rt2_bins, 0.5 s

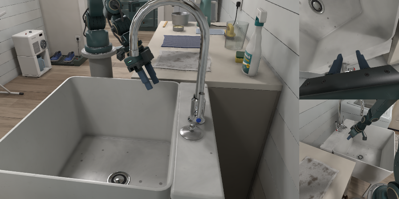R 488 -30 921, 44 23 -87, -46 89 0, 42. Camera 1085 -481 1278, -70 52 -49, 60 80 -1

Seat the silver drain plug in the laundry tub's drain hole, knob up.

0 193 69 106 150 86 168 158
